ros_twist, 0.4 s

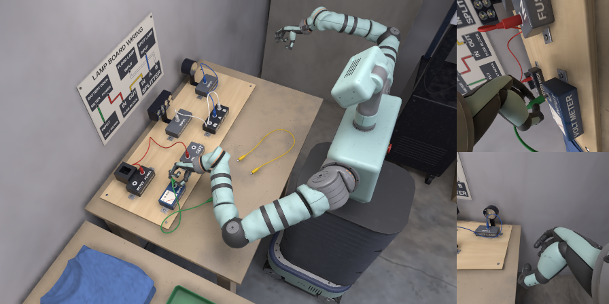R 471 -401 1083, 23 52 -82, 91 -41 0, 24, tips 13 14 90, 14 64 91, 5 37 62. L 586 338 953, 25 83 -51, -96 28 -1, 2, tips 15 -28 90, 16 -46 91, 6 -38 52. Base. Camera 93 855 2120, 26 -51 -82, -89 -45 0

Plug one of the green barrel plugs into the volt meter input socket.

right_twist: {linear: {x: -0.001, y: 0.000, z: 0.001}, angular: {x: 0.00, y: 0.00, z: 0.00}}
right_gripper: {position: 0.023}
right_thumb: {thumb_x: 0.000, thumb_y: 0.000, thumb_z: 0.000}
right_index: {index_x: 0.000, index_y: 0.000, index_z: 0.000}
right_middle: {middle_x: 0.000, middle_y: 0.000, middle_z: 0.000}
left_twist: {linear: {x: 0.007, y: 0.006, z: -0.012}, angular: {x: 0.00, y: 0.00, z: 0.00}}
left_gripper: {position: 0.000}
left_thumb: {thumb_x: -0.005, thumb_y: 0.029, thumb_z: 0.031}
left_index: {index_x: -0.008, index_y: -0.020, index_z: 0.032}
left_middle: {middle_x: 0.000, middle_y: 0.000, middle_z: -0.004}
cmd_vel: {linear: {x: 0.000, y: 0.000}, angular: {z: 0.000}}
